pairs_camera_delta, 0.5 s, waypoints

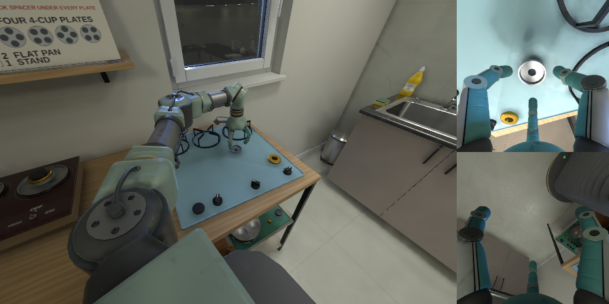R 451 277 67, 0 76 64, -64 -50 59, 142, tips 0 -82 147, 71 41 147, -71 41 147. L 37 -51 823, 1 76 65, -53 -54 65, 76, tips 0 46 146, 40 -23 147, -40 -23 147. Base. Head 50 40. Camera 560, 0 -76 -65

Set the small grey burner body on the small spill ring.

R: position x=+0 y=+0 z=+0 index index_x=+0 index_y=+0 index_z=+0 | L: position x=+1 y=+22 z=+18 grip=-1 thumb thumb_x=+0 thumb_y=+0 thumb_z=+0 index index_x=+0 index_y=+0 index_z=+0 middle middle_x=+0 middle_y=+0 middle_z=+0 | base forward=+0 left=+0 turn_left=+0.0
